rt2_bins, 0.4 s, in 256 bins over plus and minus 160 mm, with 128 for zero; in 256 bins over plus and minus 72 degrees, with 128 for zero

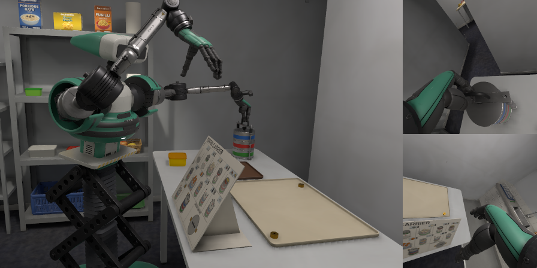R 495 -136 1275, 0 0 -100, 100 0 0, 96, tips 15 -12 123, 21 106 124, 4 106 125, -13 107 122, -28 104 102. L 379 824 980, 1 -1 -100, -32 -95 0, 0, tips 14 -41 124, 24 -51 126, 7 -52 124, -10 -43 56, -22 -42 50. Base. Camera 910 -1095 1312, -38 90 -21, 92 40 3

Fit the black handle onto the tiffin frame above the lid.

0 128 128 128 128 128 128 0 128 128 128 128 128 128 128 128 128 128 128 128 128 128 128 128 128 128 128 128 128 234 128 134 128 129 121 128 128 122 128 128 128 128 128 128 128 128 128 128
